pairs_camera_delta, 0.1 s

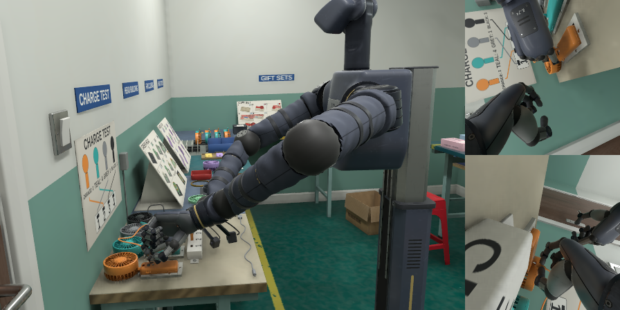R -234 272 1023, -90 44 0, 7 15 -99, 0, tips 19 36 106, 22 54 108, 6 45 63, -10 43 56, -22 42 51. L -195 235 867, -59 63 -50, 71 12 -69, 11, tips 18 -28 106, 18 -65 108, 7 -44 74, -10 -40 66, -21 -39 60. Base. Camera 521, -3 -98 -21

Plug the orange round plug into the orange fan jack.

R: position x=-1 y=+2 z=+1 thumb thumb_x=+3 thumb_y=+11 thumb_z=-6 index index_x=-2 index_y=-9 index_z=-6 middle middle_x=+0 middle_y=+0 middle_z=+0 ring ring_x=+0 ring_y=+1 ring_z=+0 little little_x=+0 little_y=+0 little_z=+0 | L: position x=+0 y=+0 z=+0 grip=-1 thumb thumb_x=+0 thumb_y=+0 thumb_z=+0 index index_x=+0 index_y=+0 index_z=+0 middle middle_x=+0 middle_y=+0 middle_z=+0 little little_x=+0 little_y=+0 little_z=-1 | base forward=+0 left=+0 turn_left=+0.0
